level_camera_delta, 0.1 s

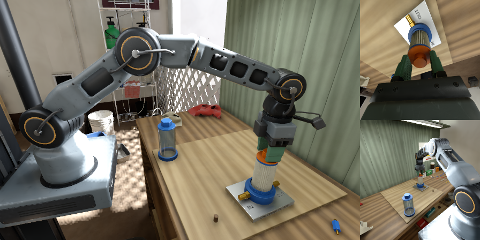R 244 307 433, 1 100 0, 3 0 -100, 43. Base. Camera 497, -1 43 90, 100 1 0

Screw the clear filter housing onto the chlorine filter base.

R495482504500498500540 B500500500
